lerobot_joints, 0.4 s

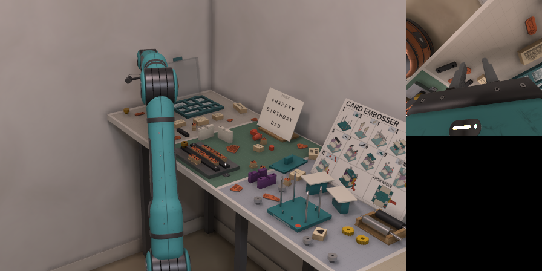R joints -42 16 87 0 74 89, 630 519 890, 4 3 -100, 73 69 5, 37. Camera -1311 -1061 1904, 75 51 -41, 56 -83 0
{"j1.pos": -42.4, "j2.pos": 16.3, "j3.pos": 86.8, "j4.pos": -0.3, "j5.pos": 73.8, "j6.pos": 89.1, "grip.pos": 33}

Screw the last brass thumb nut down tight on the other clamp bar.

{"j1.pos": -45.9, "j2.pos": 28.9, "j3.pos": 68.0, "j4.pos": 1.7, "j5.pos": 77.7, "j6.pos": 72.9, "grip.pos": 33}
